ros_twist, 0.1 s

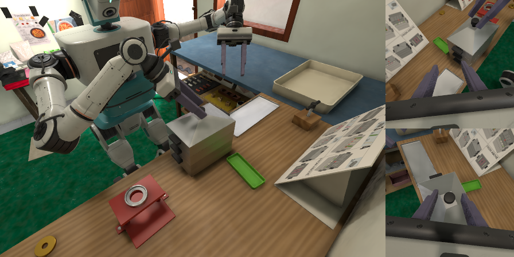R 506 49 226, 39 52 -76, 80 -60 0, 60. L 464 274 252, 47 -53 -71, -75 -66 0, 60. Base. Camera 858 -307 600, -54 49 -68, 69 72 -3

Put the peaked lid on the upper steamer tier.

right_twist: {linear: {x: -0.083, y: -0.109, z: 0.136}, angular: {x: 0.00, y: 0.00, z: 0.00}}
right_gripper: {position: 0.060}
left_twist: {linear: {x: 0.000, y: 0.000, z: 0.000}, angular: {x: 0.00, y: 0.00, z: 0.00}}
left_gripper: {position: 0.060}
cmd_vel: {linear: {x: 0.000, y: 0.000}, angular: {z: 0.00}}
